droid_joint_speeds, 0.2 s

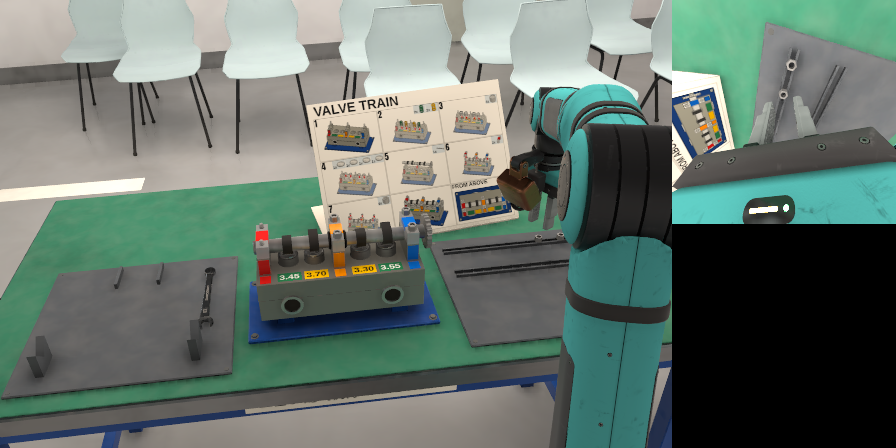R joints 12 14 95 0 71 -135, 766 -146 846, 0 0 -100, -84 -55 0, 27. Camera -269 224 1500, 85 3 -53, 0 -100 -5

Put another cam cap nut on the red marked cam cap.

[0.01, 0.02, 0.02, 0.01, -0.04, -0.14, 0.76]
